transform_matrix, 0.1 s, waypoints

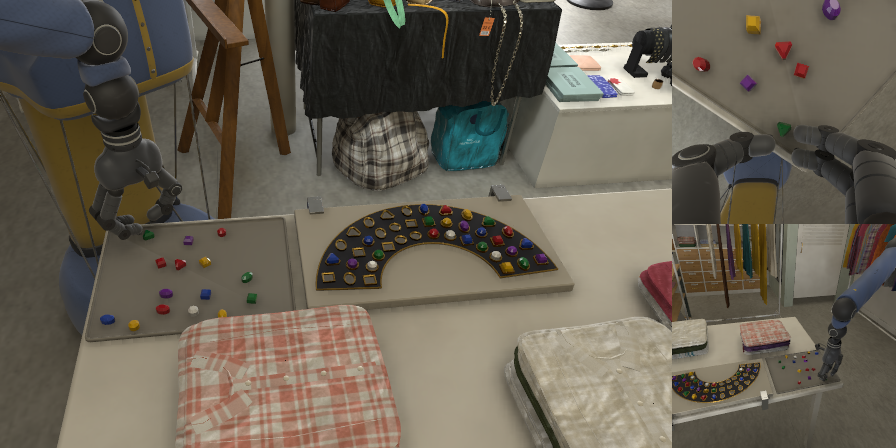R 543 -208 14, 0 0 -100, -6 -100 0, 19, tips 0 -22 158, 15 20 160, -15 20 160. Base. Camera 1338 -530 725, -52 54 -66, 70 71 3
matrix: 0.998 -0.059 -0.004 0.543 -0.059 -0.998 -0.003 -0.208 -0.004 0.003 -1.000 0.014; gripper: 0.019; thumb: 0.000 -0.022 0.158; index: 0.015 0.020 0.160; middle: -0.015 0.020 0.160
base: 0.000 0.000 0.000

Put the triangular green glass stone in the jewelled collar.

matrix: 0.999 -0.047 -0.003 0.541 -0.047 -0.999 -0.006 -0.207 -0.003 0.007 -1.000 0.010; thumb: 0.000 -0.021 0.159; index: 0.015 0.021 0.160
